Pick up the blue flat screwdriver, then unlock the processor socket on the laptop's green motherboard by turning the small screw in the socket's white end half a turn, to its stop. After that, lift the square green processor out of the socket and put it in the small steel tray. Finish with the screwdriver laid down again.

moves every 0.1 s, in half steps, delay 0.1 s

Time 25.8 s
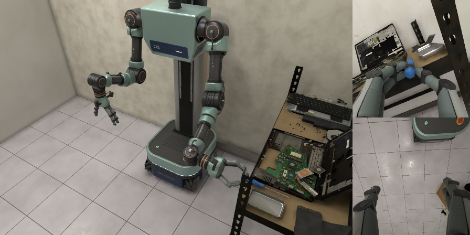C538 R394720537500600500586500449126t500425646i512574647m488574647e432689602 L559706417585500447454550427016t500516645i512482646m488482646e539681518

Lt500501500i500501500m500499500
Lt500490496i500507498m500507498
Lt500481490i500514494m500515494
Lt500473485i500520491m500521491
L502492501t500476486
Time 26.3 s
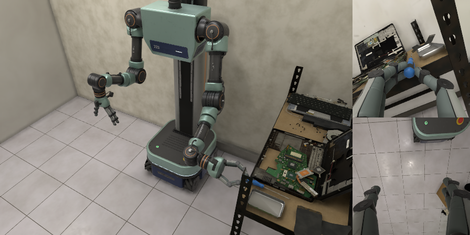C538 R394720537500600500586500449126t500425646i512574647m488574647e432689602 L559706417585500447454550427011t500512645i512485646m488484646e539681518

L502484501t500476487i500520491m500521491
L500474503
L499466502t500477488
L502466501
L502472501
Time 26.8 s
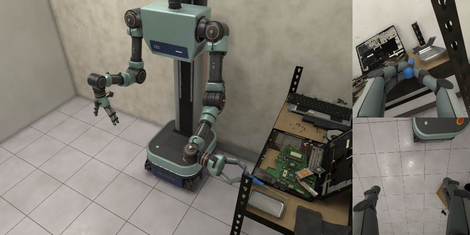C538 R394720537500600500586500449126t500425646i512574647m488574647e432689602 L559702417585500447454550427009t500511644i512485646m488484646e541682519

L500482503
hold
hold
hold
hold
R502494501 L500494500
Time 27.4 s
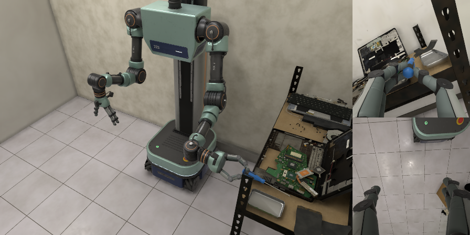C538 R394720537500600500586500449126t500425646i512574647m488574647e432689602 L559698417585500447454550427009t500511644i512485646m488484646e542682520

R502484501e498486499 L500484500e498486499
R500470500e498470499 L500470503e500470500
R499456502e498458499 L500456503e500458500
R500448503e497456498 L500446503e502458501
R500448503e497458498 L500446503e502458501
